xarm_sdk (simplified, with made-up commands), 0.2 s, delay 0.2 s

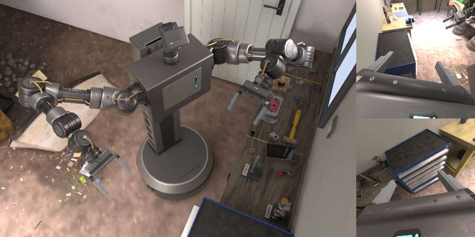R 352 -466 409, 83 20 -52, 20 -98 -6, 110. L 468 47 558, 25 -83 -49, -96 -17 -20, 110. Base. Camera 891 -505 1560, -46 29 -84, 57 82 -4
right.set_servo_cartesian([352.2, -466.3, 409.1, -174.0, -58.1, 6.4])
right.set_gripper_position(850)
left.set_servo_cartesian([468.3, 47.2, 557.7, -157.4, -57.9, -99.4])
left.set_gripper_position(850)
base.move(0.0, 0.0, 0.0)

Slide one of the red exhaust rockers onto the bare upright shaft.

right.set_servo_cartesian([352.4, -467.0, 408.7, -174.0, -58.1, 6.4])
left.set_servo_cartesian([470.1, 145.6, 518.4, -160.9, -55.0, -83.6])
left.set_gripper_position(541)
base.move(0.1, 0.0, 0.0)
